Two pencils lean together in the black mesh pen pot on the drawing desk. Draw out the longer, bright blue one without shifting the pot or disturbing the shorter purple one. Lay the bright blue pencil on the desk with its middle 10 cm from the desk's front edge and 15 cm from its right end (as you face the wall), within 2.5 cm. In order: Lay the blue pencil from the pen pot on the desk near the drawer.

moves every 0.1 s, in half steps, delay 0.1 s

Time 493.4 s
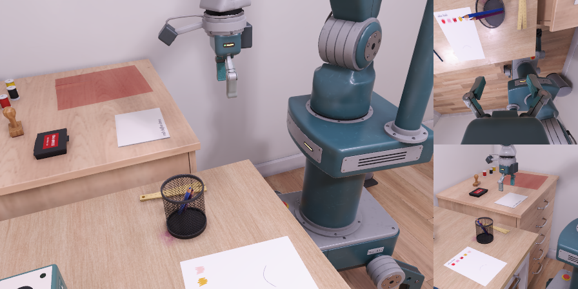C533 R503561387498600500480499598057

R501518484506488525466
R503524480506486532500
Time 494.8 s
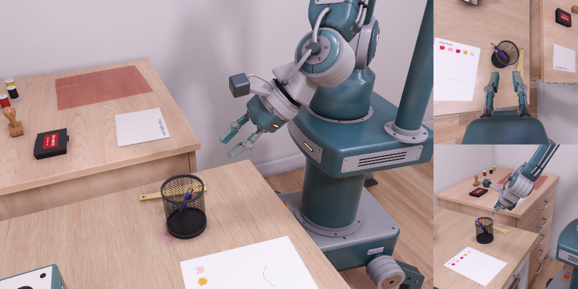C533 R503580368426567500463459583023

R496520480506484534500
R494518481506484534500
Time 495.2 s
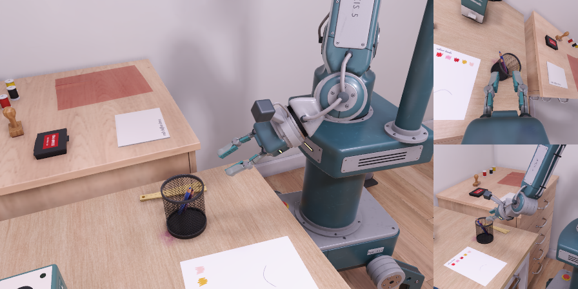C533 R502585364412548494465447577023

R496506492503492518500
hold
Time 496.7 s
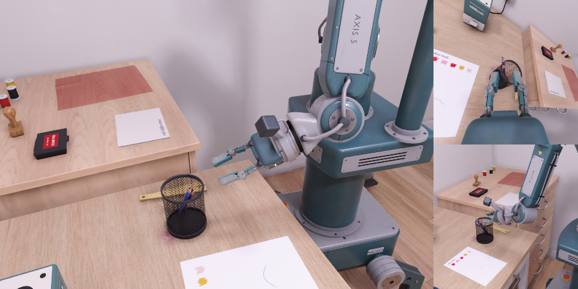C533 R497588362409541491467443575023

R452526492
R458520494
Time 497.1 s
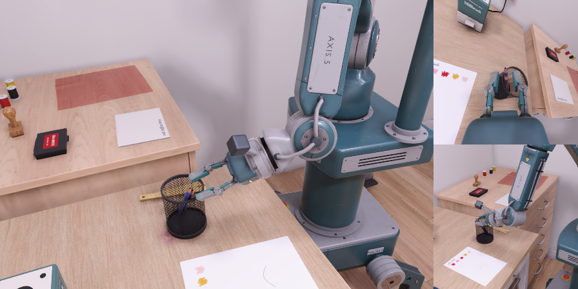C533 R488594361409541492468444576023

R483504501
R491500501
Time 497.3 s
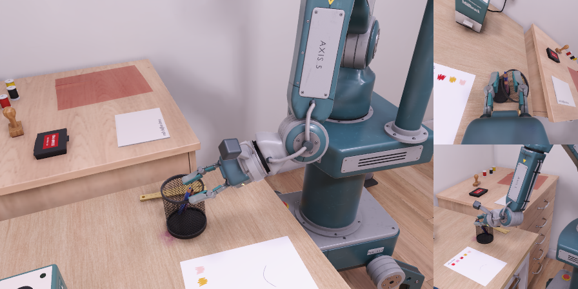C533 R486595361409541492468444576023

R499498502
hold
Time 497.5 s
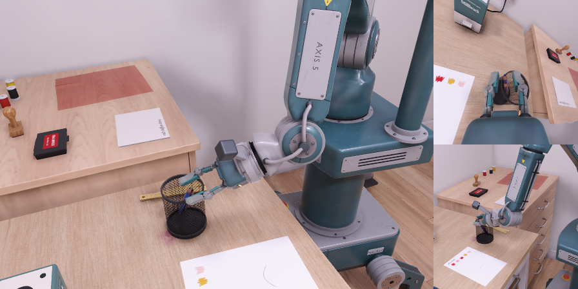C533 R485595361409541492468444576023

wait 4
R502496501
hold
hold
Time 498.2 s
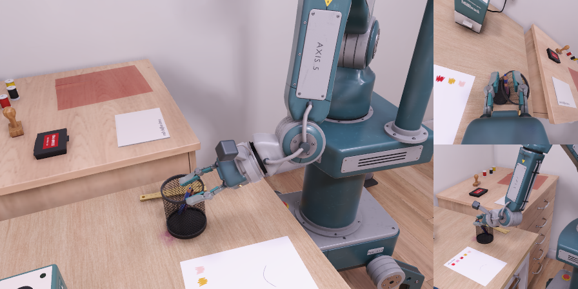C533 R485595361409541492468444576023

hold
R501496503500500500484
hold
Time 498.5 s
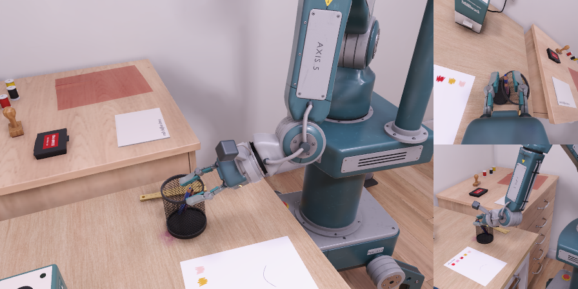C533 R485595361409541492468444576023

hold
hold
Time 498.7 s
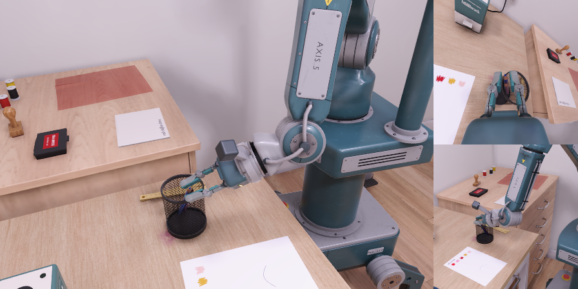C533 R485595361409541492468444576007

R501498503500500500497
hold
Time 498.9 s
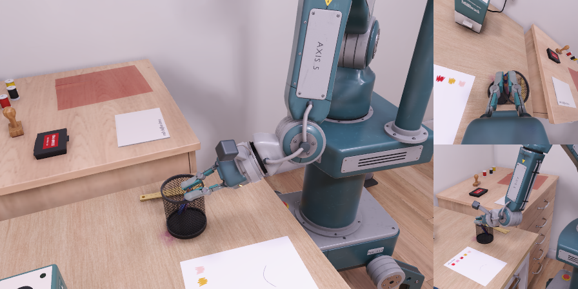C533 R485595361409541492468444576007

R503492499
R504480495
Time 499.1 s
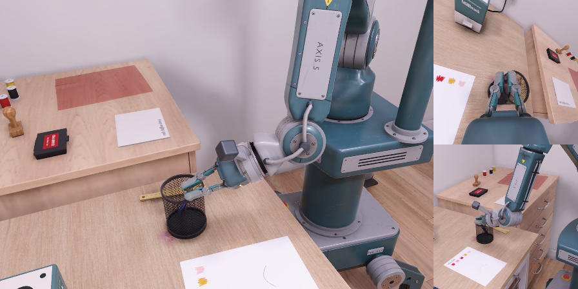C533 R485594360409541492468444576007

R505464491
R505450485
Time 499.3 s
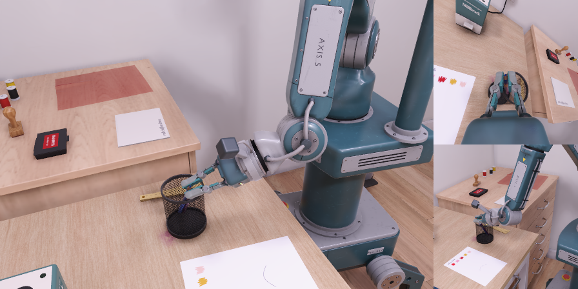C533 R486591359409541492467444576007

R507438479
R508426475
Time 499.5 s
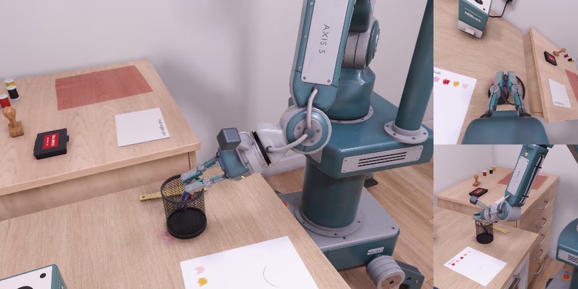C533 R486585357409541492468444576007

R509420473
R509416473
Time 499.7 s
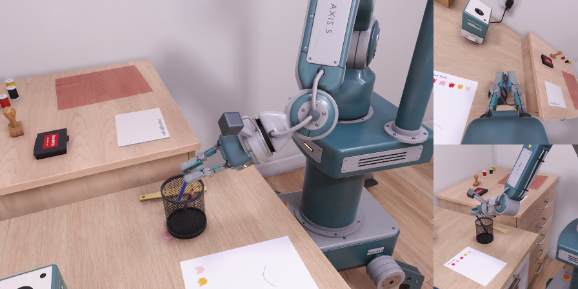C533 R487577354409541492467444576007

R508420475
R508428477
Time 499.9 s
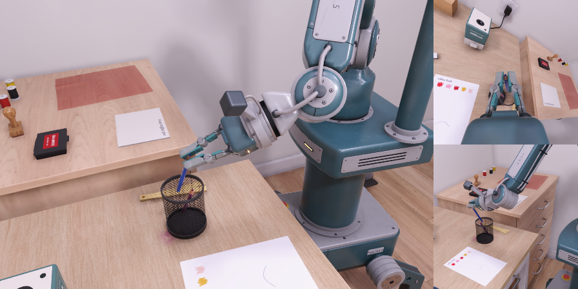C533 R488568351409541492468444576007

R506450483
R503474492
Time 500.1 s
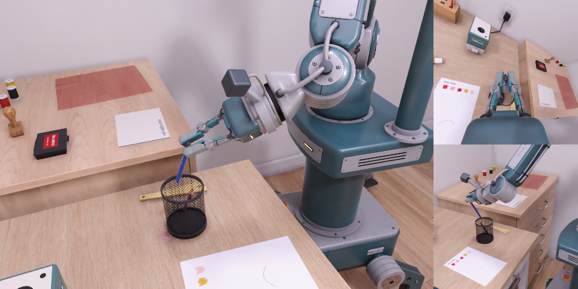C533 R489562349409541492468444576007

hold
hold
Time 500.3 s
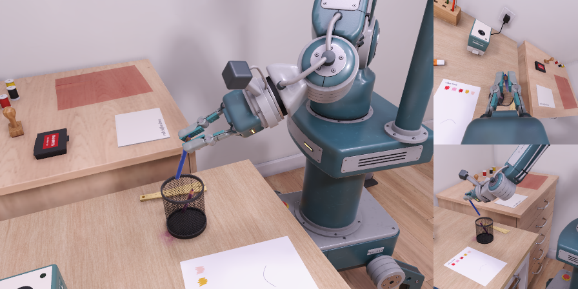C533 R489562349409541492468444576007

hold
hold
R504498508506496489500
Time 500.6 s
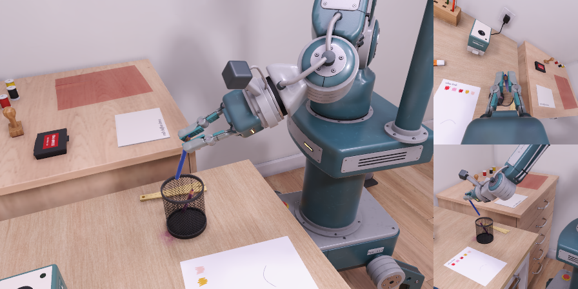C533 R489562349409541492468444576007

R509498511513494479500
R511498516517492474500
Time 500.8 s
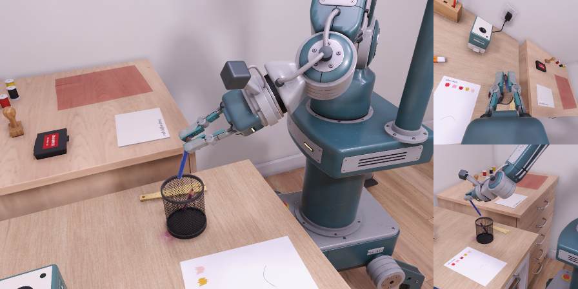C533 R489562350413548492462443572007

R513502517520492471500
R513506517521492469500
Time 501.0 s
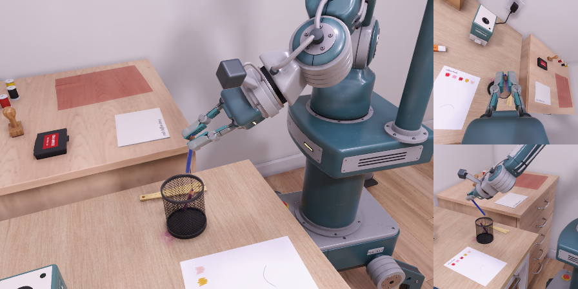C533 R491563351419558494454442567007

R513510517521490469500
R513512517521490469500
